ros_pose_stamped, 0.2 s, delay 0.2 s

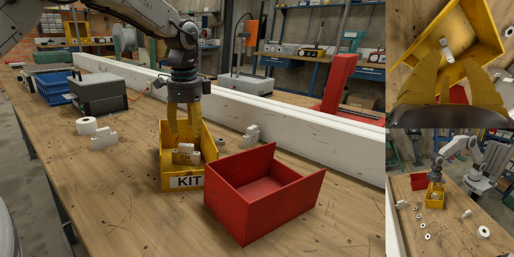R 586 33 999, 8 0 -100, 85 52 7, 51. Camera 220 -390 1260, 61 67 -42, 74 -67 1
pose: {position: {x: 0.5856, y: 0.0325, z: 0.9990}, orientation: {x: 0.492, y: 0.870, z: 0.022, w: 0.035}}
gripper: {position: 0.0514}

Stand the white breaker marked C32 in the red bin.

pose: {position: {x: 0.6246, y: 0.0239, z: 1.0387}, orientation: {x: 0.591, y: 0.797, z: 0.078, w: 0.097}}
gripper: {position: 0.0571}
